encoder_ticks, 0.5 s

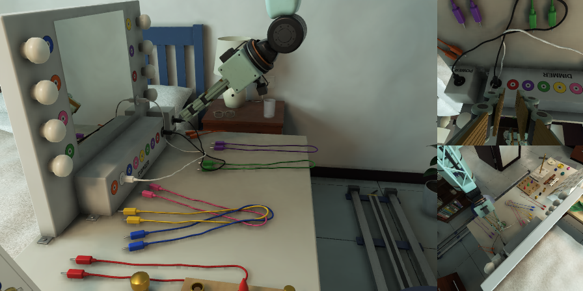R joints 4 60 129 4 -59 1, 838 -78 152, 76 -12 -64, 15 99 0, 21. Torso joints 327. Camera 585 869 479, 17 -90 -41, -98 -17 -2
2094,2729,3520,2094,1374,2062,21,327

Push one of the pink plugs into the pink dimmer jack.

1920,2733,3496,2318,1400,2095,20,327
